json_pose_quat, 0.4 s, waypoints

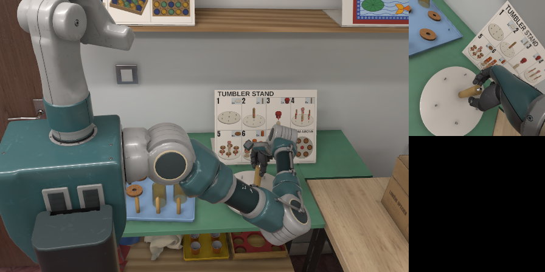R 438 -528 1027, -3 -1 -100, 100 6 -4, 33, tips 16 23 125, 24 71 125, 7 70 125, -10 41 66, -21 40 59. Base. Camera -535 -111 1867, 81 -18 -56, -19 -98 4
{"arm": {"position": [0.438, -0.528, 1.027], "rotation": [0.010, -0.686, -0.727, 0.015], "gripper": 0.033, "thumb": [0.016, 0.023, 0.125], "index": [0.024, 0.071, 0.125], "middle": [0.007, 0.070, 0.125], "ring": [-0.010, 0.041, 0.066], "little": [-0.021, 0.040, 0.059]}, "base": [0.000, 0.000, 0.000]}

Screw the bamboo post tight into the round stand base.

{"arm": {"position": [0.439, -0.528, 1.029], "rotation": [0.009, -0.313, -0.950, 0.005], "gripper": 0.034, "thumb": [0.016, 0.022, 0.124], "ring": [-0.010, 0.040, 0.066], "little": [-0.022, 0.039, 0.060]}, "base": [0.000, 0.000, -0.001]}
